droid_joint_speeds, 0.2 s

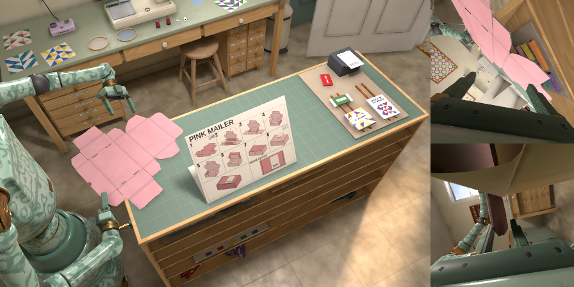R joints -4 28 -27 91 144 -67 -6, 309 -71 1, 17 98 0, 0 1 -100, 35. L joints 44 43 -39 59 153 -100 150, 511 265 80, 2 -92 -40, 79 26 -56, 110. Torso joints 348. Base. Camera 466 -852 1220, 24 54 -81, 89 -45 -4

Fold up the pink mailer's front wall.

[0.06, -0.10, -0.07, -0.02, -0.12, 0.09, 0.02, 0.75, 0.00, 0.00, 0.00, 0.00, 0.00, 0.00, 0.00, 0.00, 0.000, 0.000, 0.000, 0.00]
